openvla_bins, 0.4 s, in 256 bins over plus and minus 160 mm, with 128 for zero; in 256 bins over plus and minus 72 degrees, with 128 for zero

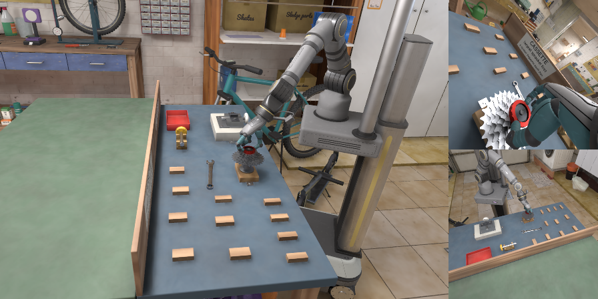R 81 3 1001, -5 87 48, -91 16 -39, 22, tips 15 16 91, 15 64 92, 5 38 53. Base. Camera 1377, 6 -87 -48

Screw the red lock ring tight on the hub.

128 128 129 129 118 122 22 128 128 128 128 128 128 128 128 128 128 128 128
